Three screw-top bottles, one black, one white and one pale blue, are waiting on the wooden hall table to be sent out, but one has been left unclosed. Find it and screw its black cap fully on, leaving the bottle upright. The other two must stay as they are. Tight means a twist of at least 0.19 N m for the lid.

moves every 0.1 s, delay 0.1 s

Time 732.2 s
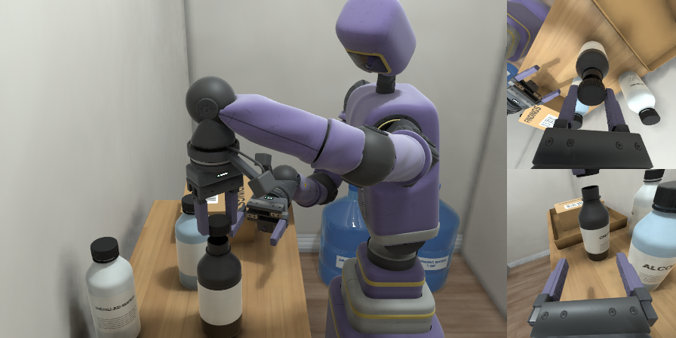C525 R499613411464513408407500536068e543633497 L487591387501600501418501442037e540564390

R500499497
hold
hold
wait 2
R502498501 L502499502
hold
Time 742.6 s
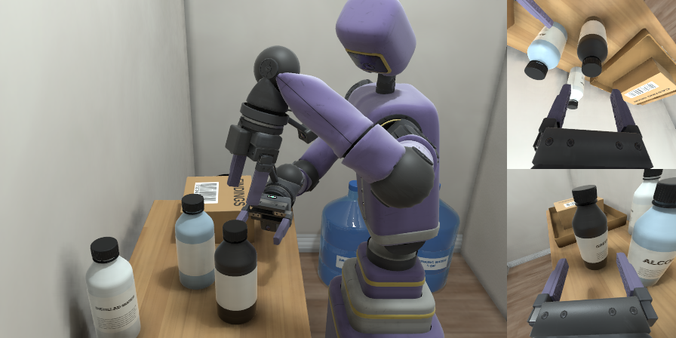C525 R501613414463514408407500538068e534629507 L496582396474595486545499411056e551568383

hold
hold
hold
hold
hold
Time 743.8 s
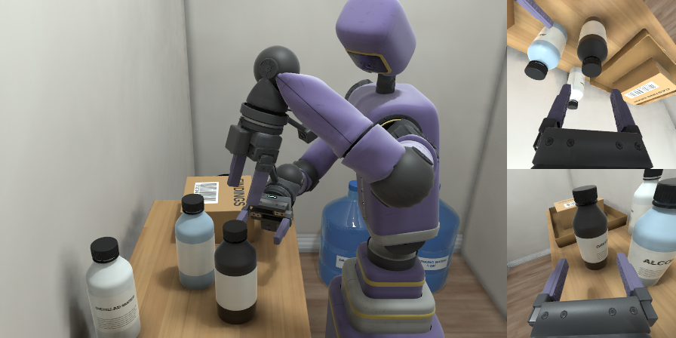C525 R501613414463514408407500537068e534629507 L496583396474595486545499411056e551568383

done
